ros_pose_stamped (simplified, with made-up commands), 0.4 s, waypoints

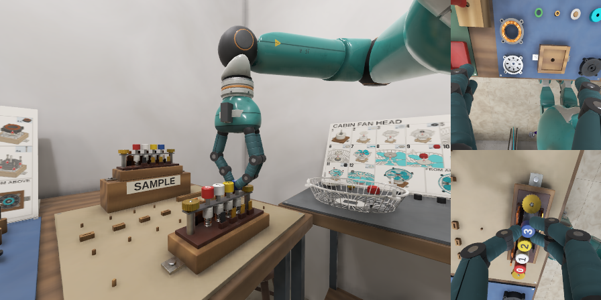R 366 -308 96, 3 -2 -100, -98 -22 -3, 9, tips 0 -13 145, 12 13 146, -12 13 146. L 423 286 271, 0 0 -100, 0 -100 0, 126, tips 0 75 145, 12 -74 147, -12 -74 147. Base. Head -46 1. Camera 159 -65 157, 70 -72 -2, -72 -70 0
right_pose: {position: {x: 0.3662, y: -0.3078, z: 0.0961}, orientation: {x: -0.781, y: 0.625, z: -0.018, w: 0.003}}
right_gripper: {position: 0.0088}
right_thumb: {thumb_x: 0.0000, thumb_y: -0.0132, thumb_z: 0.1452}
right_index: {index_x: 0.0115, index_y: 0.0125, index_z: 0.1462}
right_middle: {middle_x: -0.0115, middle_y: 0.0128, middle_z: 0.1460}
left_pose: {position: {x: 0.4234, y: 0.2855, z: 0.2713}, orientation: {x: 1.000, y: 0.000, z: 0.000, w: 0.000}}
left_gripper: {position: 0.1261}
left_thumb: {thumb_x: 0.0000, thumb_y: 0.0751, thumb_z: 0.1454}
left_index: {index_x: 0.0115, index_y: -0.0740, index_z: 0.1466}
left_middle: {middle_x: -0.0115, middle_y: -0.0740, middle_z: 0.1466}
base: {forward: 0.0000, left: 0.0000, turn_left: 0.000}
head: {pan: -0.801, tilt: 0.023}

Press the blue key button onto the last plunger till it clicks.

right_pose: {position: {x: 0.3662, y: -0.3078, z: 0.0996}, orientation: {x: -0.781, y: 0.625, z: -0.018, w: 0.003}}
right_gripper: {position: 0.0000}
right_thumb: {thumb_x: 0.0000, thumb_y: 0.0021, thumb_z: 0.1383}
right_index: {index_x: 0.0115, index_y: 0.0008, index_z: 0.1415}
right_middle: {middle_x: -0.0115, middle_y: 0.0012, middle_z: 0.1414}
left_pose: {position: {x: 0.4235, y: 0.2854, z: 0.2717}, orientation: {x: 1.000, y: 0.000, z: 0.000, w: 0.000}}
base: {forward: -0.0001, left: -0.0001, turn_left: 0.000}
head: {pan: -0.799, tilt: 0.025}
